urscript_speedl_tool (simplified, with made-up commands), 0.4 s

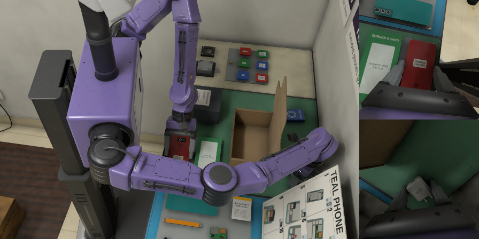R 388 1089 644, -4 100 5, 74 0 67, 57. L -6 1078 739, -8 87 -49, -99 0 16, 74. Base. Camera 1107, 0 77 63, 100 0 0

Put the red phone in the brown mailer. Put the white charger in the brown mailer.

right: speedl(in_tool([0.001, 0.001, 0.001, -0.02, 0.00, 0.34]), a=5)
right: rq_move(157)
left: speedl(in_tool([0.000, 0.000, 0.000, 0.00, 0.00, 0.00]), a=5)
left: rq_move(82)
set_base([0.000, 0.000, 0.000])
